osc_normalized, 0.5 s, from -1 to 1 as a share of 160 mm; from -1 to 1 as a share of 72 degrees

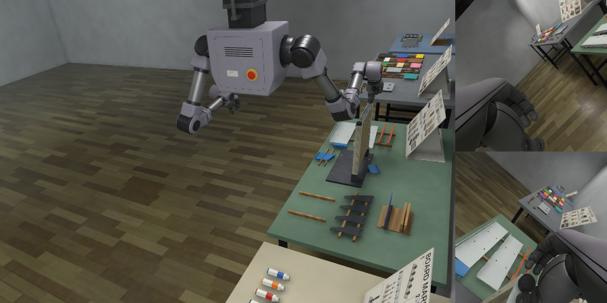R 580 -398 343, 0 -1 -100, 100 6 0, 37, tips 15 21 124, 23 73 125, 5 73 125, -11 40 66, -27 38 60. L 350 305 295, 26 10 -96, -96 12 -24, 25, tips 15 -27 124, 22 -67 125, 5 -66 125, -11 -40 66, -27 -38 59. Base. Camera -1293 -675 1095, 73 47 -49, 49 -87 -10

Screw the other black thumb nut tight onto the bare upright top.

[-0.006, 0.006, 0.002, 0.000, -0.003, 0.521, 0.56, -0.002, 0.038, 0.001, -0.008, -0.050, 0.000, 0.000, -0.056, 0.003, 0.000, 0.000, 0.000, 0.000, 0.000, 0.000, 0.000, 0.000, 0.000, 0.000, 0.000, 0.000, 0.48, 0.000, 0.000, 0.000, 0.000, 0.000, 0.000, 0.000, 0.000, 0.000, 0.000, 0.000, 0.000, 0.000, 0.000, 0.000, 0.000, 0.000, 0.000]
